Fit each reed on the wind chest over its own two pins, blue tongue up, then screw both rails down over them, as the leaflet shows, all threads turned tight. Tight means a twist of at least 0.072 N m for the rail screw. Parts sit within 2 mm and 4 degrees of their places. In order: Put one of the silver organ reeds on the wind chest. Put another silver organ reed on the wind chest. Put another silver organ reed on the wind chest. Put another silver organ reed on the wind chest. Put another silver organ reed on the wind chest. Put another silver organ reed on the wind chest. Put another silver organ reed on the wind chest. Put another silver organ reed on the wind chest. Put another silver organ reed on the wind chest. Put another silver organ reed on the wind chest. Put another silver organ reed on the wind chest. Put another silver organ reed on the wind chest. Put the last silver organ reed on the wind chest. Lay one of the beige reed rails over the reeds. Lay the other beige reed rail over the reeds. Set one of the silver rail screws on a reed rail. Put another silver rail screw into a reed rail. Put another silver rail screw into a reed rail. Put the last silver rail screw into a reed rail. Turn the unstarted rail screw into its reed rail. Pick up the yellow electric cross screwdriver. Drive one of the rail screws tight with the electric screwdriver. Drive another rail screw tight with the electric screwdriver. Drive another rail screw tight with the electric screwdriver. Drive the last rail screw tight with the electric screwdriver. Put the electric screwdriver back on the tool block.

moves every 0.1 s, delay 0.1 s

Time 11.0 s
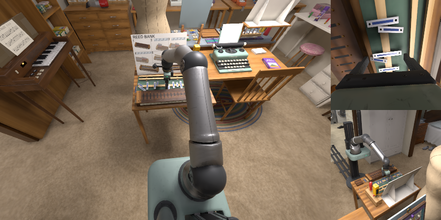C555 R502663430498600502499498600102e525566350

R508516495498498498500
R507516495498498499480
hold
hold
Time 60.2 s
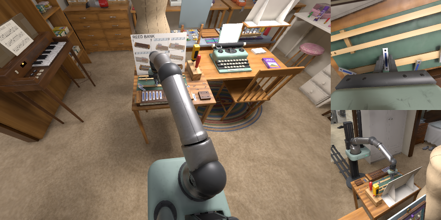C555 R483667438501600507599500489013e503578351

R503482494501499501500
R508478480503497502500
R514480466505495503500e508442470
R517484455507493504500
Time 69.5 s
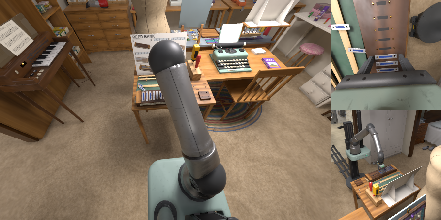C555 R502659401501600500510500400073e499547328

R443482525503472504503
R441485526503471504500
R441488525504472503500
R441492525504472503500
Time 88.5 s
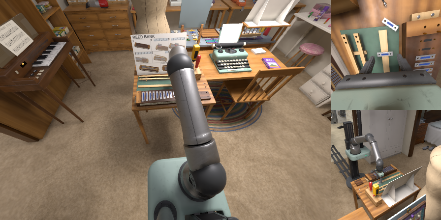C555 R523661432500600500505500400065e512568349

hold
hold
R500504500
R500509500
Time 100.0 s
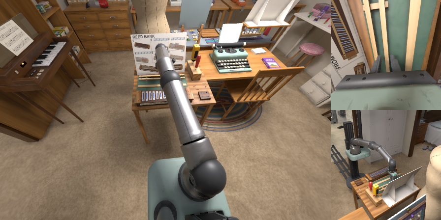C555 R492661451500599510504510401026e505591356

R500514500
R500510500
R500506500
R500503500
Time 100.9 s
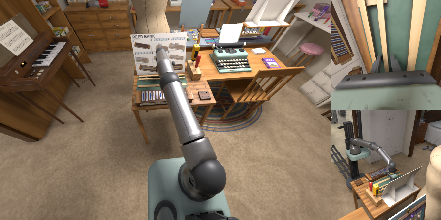C555 R492667450500599510504510401026e505593356

hold
hold
hold
R500489497
R501479493
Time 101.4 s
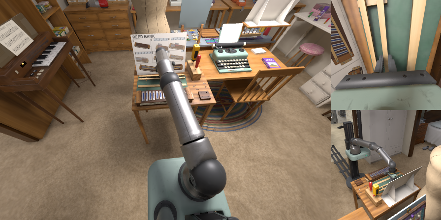C555 R492667450500599510504510401011e505593356

R502476480500499500500
R503481466499498500500
R504482455498497500500
R506487446497497499500
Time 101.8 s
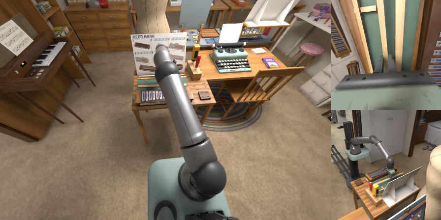C555 R493657440499599510506510401011e501575349

R506492439497496499500
R506494436497496499500
R506496437497496499500
R506498440497496500500
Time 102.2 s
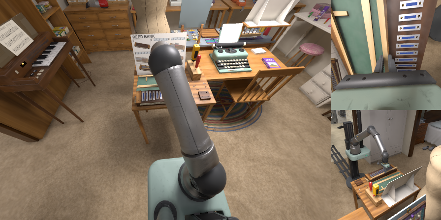C555 R496654413499600507512507401011e499552333

R505502448498497500500
R504507465
R502508482498499499500
R501505493
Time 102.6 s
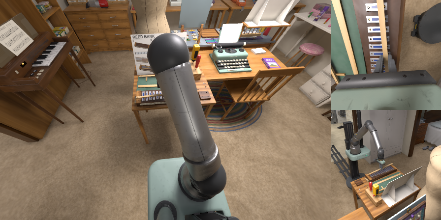C555 R497655394499600505516505401011e500540321

R500502498
hold
hold
hold
R500502500501500501500
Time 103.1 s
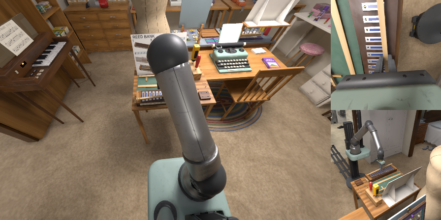C555 R497656393500600504516504401011e500540321

R500504501
R500505501
R500505500
R500506500
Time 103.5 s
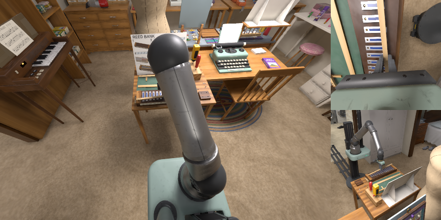C555 R497658393499600505516505401011e500540321

R500506500
R500505500
hold
R500501500
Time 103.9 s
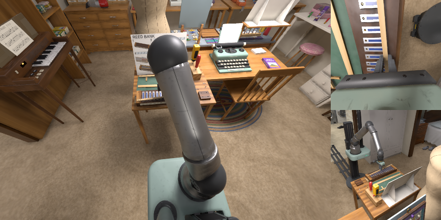C555 R497660393499600505516505401011e500541323

hold
hold
R500500500500500500514
hold
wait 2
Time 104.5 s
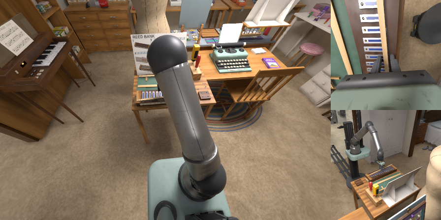C555 R497660393499600505516505401025e500541323

R500495502
R499486504
R498484522502501500500
R495490549505503500500
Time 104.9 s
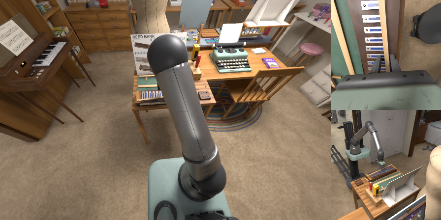C555 R497657394499600505516505401025e500541322

R494499567506504501500
R494504569507504501500
R495507568508503501500
R494509568508503501500
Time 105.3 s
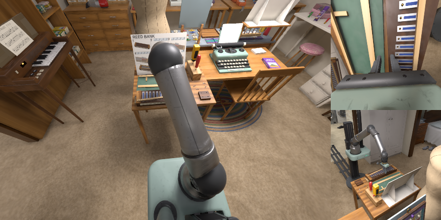C555 R495655419499599513511513401025e498552333

R494509565507503501500
R494508562507503501500
R495507554507503501500
R497506540505502501500
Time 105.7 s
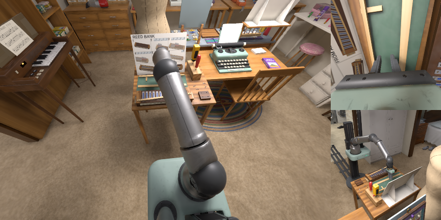C555 R493659448499597523506523403025e500574348

R498503524503501501500
R499501511502501500500
hold
hold
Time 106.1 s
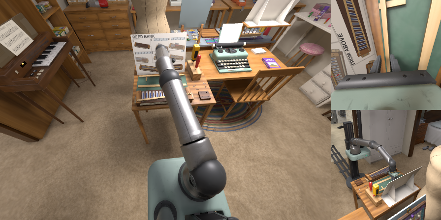C555 R492660459499596527504527404025e504589355

hold
R500507500
R500513500
R500514500
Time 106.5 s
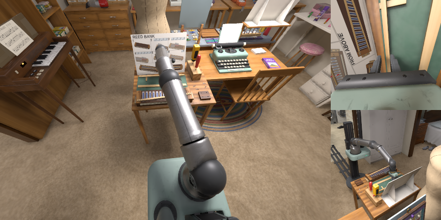C555 R492661459499596528504528404025e504589355

R500510500
R500506500
R500503500
R500501500
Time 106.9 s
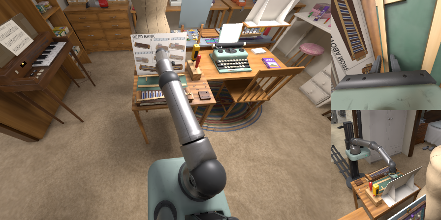C555 R492666459499596528504528404025e504591355

R500501500500500500474
hold
hold
hold
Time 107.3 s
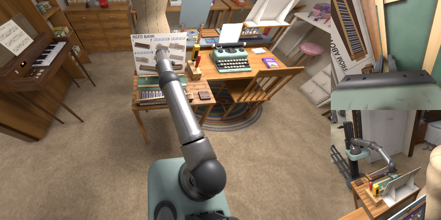C555 R492666460499596528504528404012e504591355

hold
hold
R501493498
R501484492499500500500
R502478475497500500500
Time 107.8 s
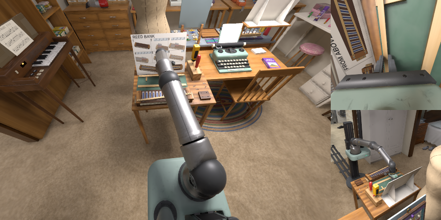C555 R492665459499596528504528404011e504590355

R504480456494500500500e485445474
R505483445493501500500
R505487442493501499500
R505490442492501499500
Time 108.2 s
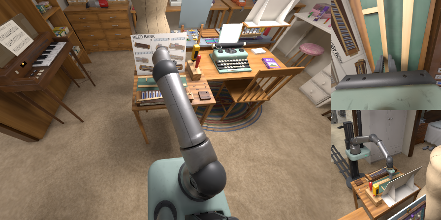C555 R493657443499598522503522402011e498569345

R506492442492501499500
R506494444492501499500
R504497449493501500500
R503503465495500500500
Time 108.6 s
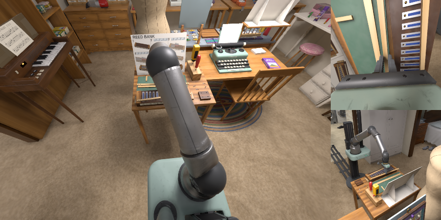C555 R495653418500599511502511401011e497551332

R502507481497500500500
R500506492
hold
hold
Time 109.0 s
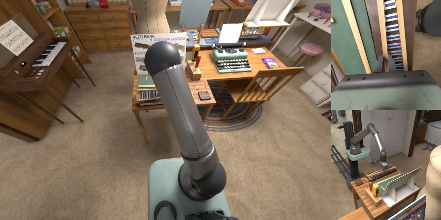C555 R496655407500600507502507400011e497547327

hold
R501501501500500499500
R501502501
R500504500
R500505500
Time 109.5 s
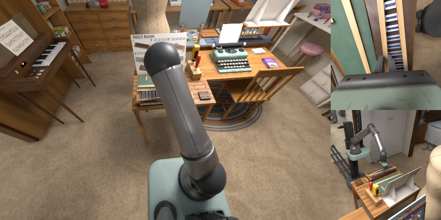C555 R496656407500600507502507400011e496548328

R500505500499500500500
R500505500
R500506500
R500505500
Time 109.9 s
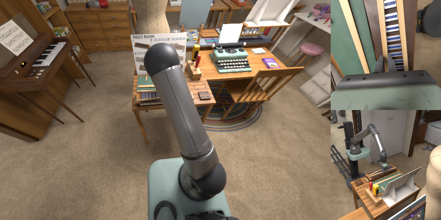C555 R496658407500600506502506400011e496549329

R500503500
hold
hold
R500501500500500500514
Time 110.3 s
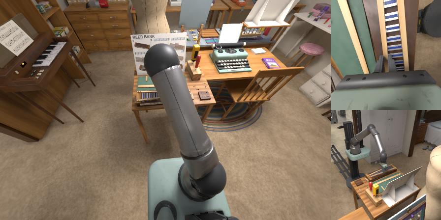C555 R496659407500600506502506400011e496549329

hold
R500500500
hold
R501497500
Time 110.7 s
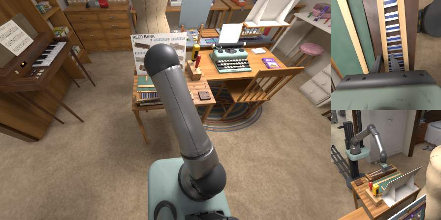C555 R496659407500600506502506400025e496549329

R502492500500499500500
R512488503499496500496
R539491512497487500500
R562497519496479501500
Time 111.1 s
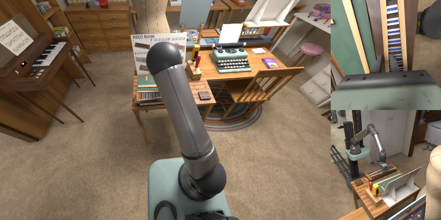C555 R501656408500600505507505400021e498548329

R567502520496477502500
R562503518496478502500
R561504517496479502500
R562504517496479503500
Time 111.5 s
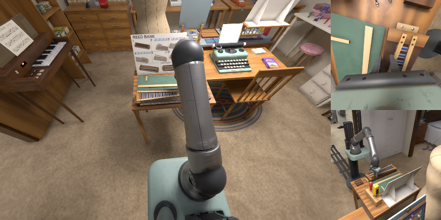C555 R532657417497600497544499410021e520554341

R560504518497479503500
R560504518497479503500
R561504518497480504500
R560506517497480504500
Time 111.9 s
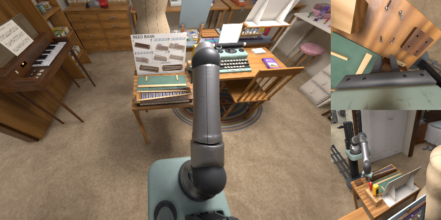C555 R556658424494599491567497426021e534562348

R557510516498480504500
R550514515498483504500
R534517510499489503500
R517516505500494501500
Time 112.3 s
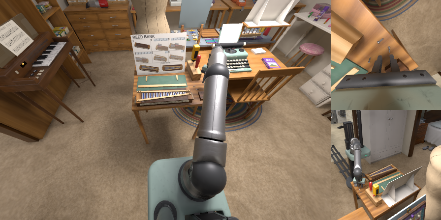C555 R579663430491598485584500446021e553583355

R505507502
R501502501
hold
hold
R500504500500502500496
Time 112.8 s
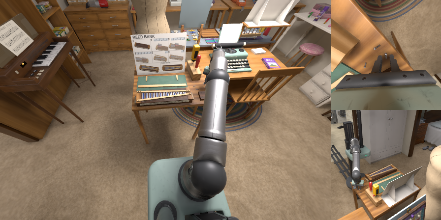C555 R582666431491598485586500449021e557590356

R500509500500504500500
R500512500
R499511500
R499508499
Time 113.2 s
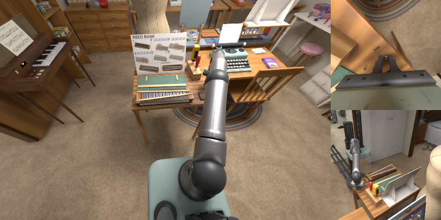C555 R582669431491598485584500446017e557591357

R500504499500500500482
R500501500
hold
hold
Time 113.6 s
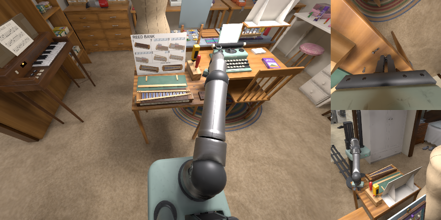C555 R582671431491598485584500446008e557592357

R500501501501500499500
R500501501507500496500
R500501501514500492500
R500501500515500491500
R500502500512500492500
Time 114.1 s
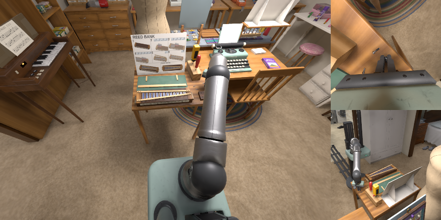C555 R582671431497600496584501446008e553581355

R500501500507500495500
R500501499
hold
hold
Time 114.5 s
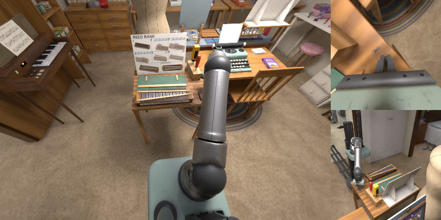C555 R582671431504600508584500446008e549572352

R499489499
R496475498500500499500
R483462495504501496500
R469460490508501494500e463454476
